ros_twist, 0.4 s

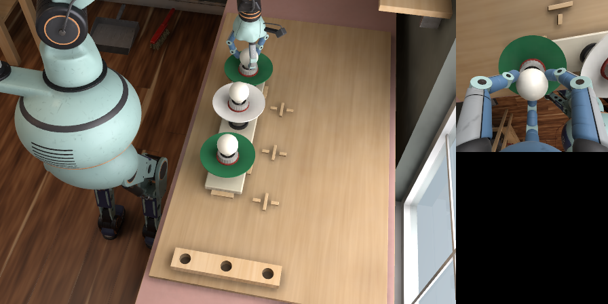R 183 -422 135, 0 0 -100, -80 60 0, 47, tips 0 -32 146, 28 15 146, -27 16 146. Base. Camera -900 -620 1187, 57 14 -81, 23 -97 -1

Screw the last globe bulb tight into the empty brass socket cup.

twist: {linear: {x: 0.000, y: 0.000, z: 0.000}, angular: {x: 0.00, y: 0.00, z: -0.77}}
gripper: {position: 0.033}
thumb: {thumb_x: 0.000, thumb_y: 0.000, thumb_z: 0.000}
index: {index_x: 0.000, index_y: 0.000, index_z: 0.000}
middle: {middle_x: 0.000, middle_y: 0.000, middle_z: 0.000}
cmd_vel: {linear: {x: 0.000, y: 0.000}, angular: {z: 0.000}}
